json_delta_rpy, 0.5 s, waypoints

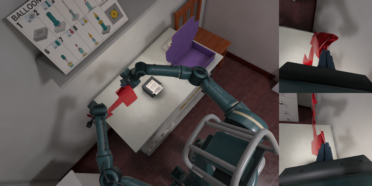R 681 -13 350, 50 45 -74, 83 0 56, 2. L 685 204 346, 56 8 -83, 83 -1 56, 2. Base. Camera 128 152 1247, 43 -19 -88, -70 -68 -20

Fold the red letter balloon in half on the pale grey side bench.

{"right": {"position": {"x": -76.2, "y": 0.7, "z": -29.1}, "rotation": {"roll": 0.2, "pitch": 2.5, "yaw": -0.1}, "grip": 0.00}, "left": {"position": {"x": -77.4, "y": 0.9, "z": -30.0}, "rotation": {"roll": -0.2, "pitch": 2.4, "yaw": -0.3}, "grip": 0.00}, "base": {"forward": -0.1, "left": 0.0, "turn_left": 0.0}}
